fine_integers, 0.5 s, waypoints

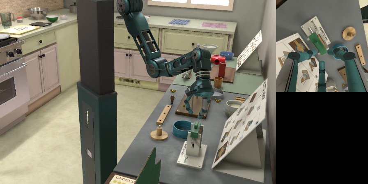R 104 -494 1058, -1 7 -100, 43 90 6, 37, tips 0 -27 153, 23 14 152, -23 13 152. Base. Camera -804 -1286 1658, 54 74 -40, 81 -59 2
10381,-49423,105761,-6930,-30390,-979,3711,0,-2682,15278,2348,1356,15199,-2306,1331,15246,0,0,0

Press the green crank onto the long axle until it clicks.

20545,-32614,104611,-3684,-31054,551,3744,0,-2747,15246,2341,1394,15194,-2333,1389,15189,2,0,0
